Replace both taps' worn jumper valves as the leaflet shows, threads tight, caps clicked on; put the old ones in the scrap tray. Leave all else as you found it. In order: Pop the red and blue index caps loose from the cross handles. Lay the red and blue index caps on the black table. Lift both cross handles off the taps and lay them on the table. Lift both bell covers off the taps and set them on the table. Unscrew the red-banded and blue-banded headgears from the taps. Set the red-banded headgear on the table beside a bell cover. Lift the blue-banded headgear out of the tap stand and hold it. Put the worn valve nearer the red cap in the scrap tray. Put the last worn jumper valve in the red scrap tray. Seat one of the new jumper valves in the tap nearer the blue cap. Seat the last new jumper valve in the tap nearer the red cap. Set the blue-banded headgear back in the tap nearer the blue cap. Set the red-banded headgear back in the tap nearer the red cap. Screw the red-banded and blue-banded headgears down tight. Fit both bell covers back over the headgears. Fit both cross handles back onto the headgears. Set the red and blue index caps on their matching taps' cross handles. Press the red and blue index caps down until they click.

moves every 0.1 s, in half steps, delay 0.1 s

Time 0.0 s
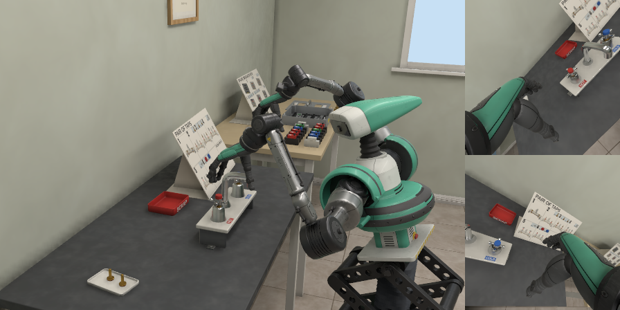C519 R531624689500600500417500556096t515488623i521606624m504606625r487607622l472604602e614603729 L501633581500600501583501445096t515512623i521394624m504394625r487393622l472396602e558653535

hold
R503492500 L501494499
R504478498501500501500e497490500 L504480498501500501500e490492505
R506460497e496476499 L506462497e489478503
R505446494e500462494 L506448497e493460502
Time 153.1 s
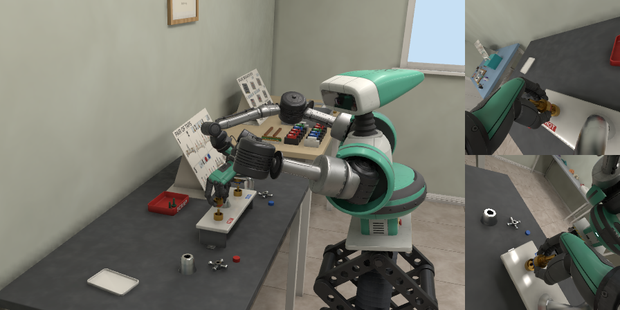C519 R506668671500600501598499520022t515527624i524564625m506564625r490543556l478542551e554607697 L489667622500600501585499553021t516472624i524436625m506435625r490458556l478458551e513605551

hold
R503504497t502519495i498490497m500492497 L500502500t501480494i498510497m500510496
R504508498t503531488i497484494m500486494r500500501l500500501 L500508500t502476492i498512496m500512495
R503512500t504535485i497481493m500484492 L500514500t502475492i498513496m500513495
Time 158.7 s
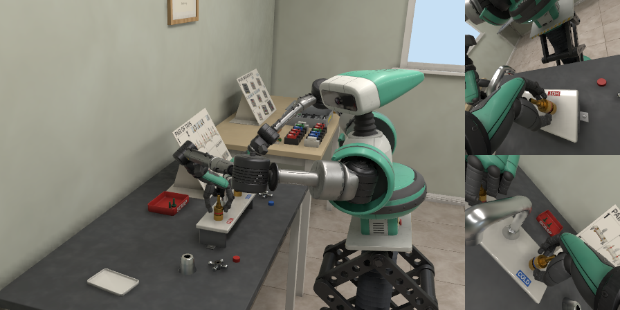C519 R506675671502600501400502497035t514522624i523572626m506572625r490540562l478539557e588599727 L489674621500600499408500461034t515478624i524428625m506428625r490460563l478460555e511616551

R499498501499422501500l501500502 L501498499503422500500r500500502
R499498501499426501500r500500502e509546517 L501498499501426501500r500500502l500500501e524488430
R499500501497428500500e501570517 L503500497500426500500l500499501
R500500503499428499500r500501501e488574510 L504500498500426500500r500500501
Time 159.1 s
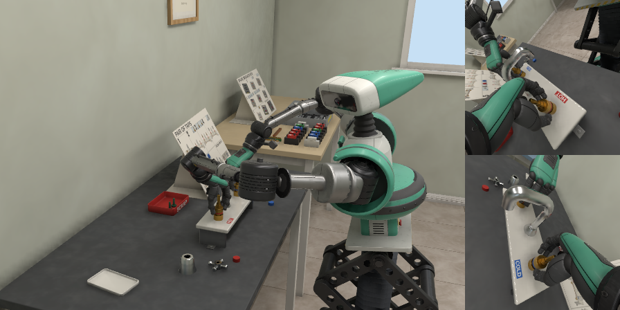C519 R506675671501600501418501442035t514522624i523572626m506572625r490539565l479539560e593606731 L489674621501600500445500416034t515478624i524428625m506428625r490459566l479462558e515614535

R500500503499422499500e472566498 L503500500501422501500l500499501
R501504501499414499500 L501502499501416501500
R500500500500414500500 L500496500501416501500e530456468
R500498497500422500500 L503498500500424500500
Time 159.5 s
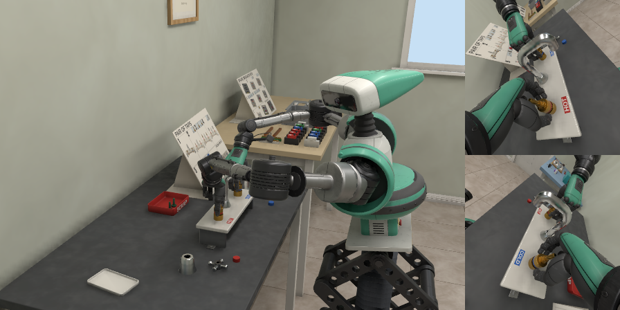C519 R506676671502600500466501406035t514522624i523572626m506572625r490540566l479539560e587620731 L489674621501600500503500400034t515478624i524428625m506428625r490459566l479461559e521609524

R501498499500430500500 L503498500500430500500
R500502500500432500500 L503502500500432500500e510468504
R499500501500430500500 L501500501500430500500e499500504
R499500499500428500500 L500500503500428500500e489522503
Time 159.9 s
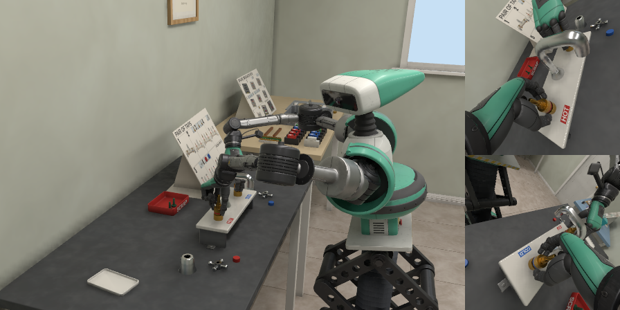C519 R506675671501600500519500402035t514522624i523572626m506572625r490540566l479539560e576623725 L490674621501600501552500415034t515478624i524428625m506428625r490459566l479461559e525599523

R499498499500422500500e443494450 L499498501500422500500e480524519
R500500500503410500500e440482439 L499498501500408500500
R500498500503398500500 L500498503499396501500
R500498500503394500500e445488430 L499498504499392501500
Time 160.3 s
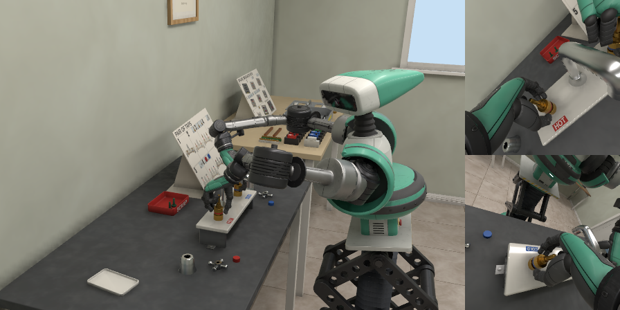C519 R506675671501600500573499432035t514522624i523572626m506572625r490540566l479539560e564622714 L489674621501600502593500462034t515478624i524428625m506428625r490459566l479461559e521602527

R499500499501392501500e456466435 L497498503497392500500
R497498500503392503500e468452443 L499500501499392499500
R499498501504406501500e483458460 L501498501497404500500
R501498501503446500500 L504498501497444500500
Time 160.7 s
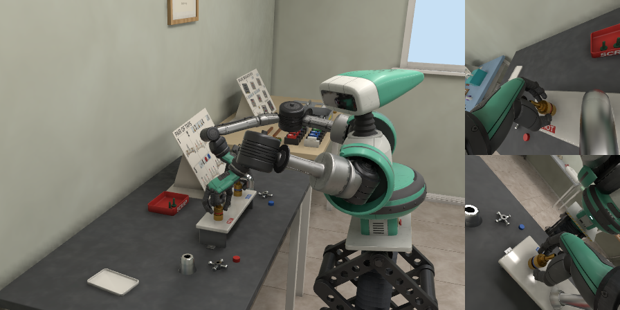C519 R506675671501600499600499505035t514522624i523572626m506572625r490540566l479539560e555616701 L489674622500600503592499540034t515478624i524428625m506428625r490459566l479461559e515600547

hold
hold
L500500500499500499500
hold
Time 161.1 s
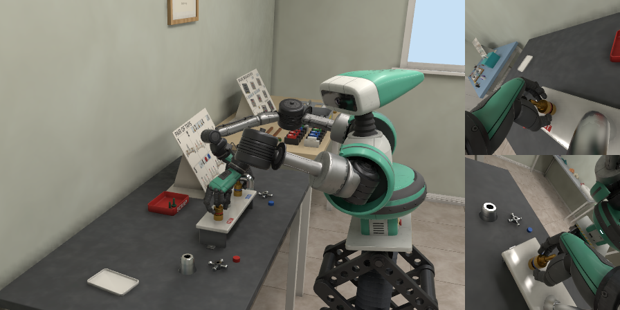C519 R506675671501600500598499519035t514522624i523572626m506572625r490540566l479539560e554614699 L489674622500600502585499553034t515478624i524428625m506428625r490459566l479461559e514600553

Rt501504500i500495500m500497500 Lt500497500i500502500m500504500
R499500501500502500500t501505500i500494500m500496500 L503500500500504500500t500496500i500504500m500505500
R499500501500504500500i500494499m500496500 L504502498500506500500t500496500m500505500
R499500501500506500500t500504500i500498499m500496500 L503502497500506500500t500496500i500504500m500501500
